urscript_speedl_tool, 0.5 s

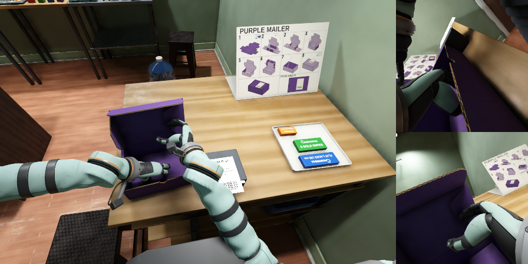R -90 420 335, -83 37 41, 44 0 90, 50, tips 12 8 104, 18 69 105, 3 71 105. L -128 552 253, -6 97 24, -94 3 -35, 37, tips 11 -17 104, 17 -66 105, 3 -67 105. Base. Head -10 46. Camera 1387, 1 78 62, 100 -2 0

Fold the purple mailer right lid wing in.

speedl(in_tool([-0.020, -0.018, -0.058, 0.27, 0.00, -0.11]), a=5) # right
rq_move(93) # right
set_thumb([0.000, 0.000, 0.000]) # right
set_index([-0.002, 0.001, 0.000]) # right
set_middle([0.000, 0.000, 0.000]) # right
speedl(in_tool([0.000, 0.001, 0.000, 0.00, 0.00, 0.00]), a=5) # left
rq_move(119) # left
set_thumb([0.000, 0.000, 0.000]) # left
set_index([0.000, 0.000, 0.000]) # left
set_middle([0.000, 0.000, 0.000]) # left
set_base([0.000, 0.000, 0.000])
set_head([0.00, 0.00])
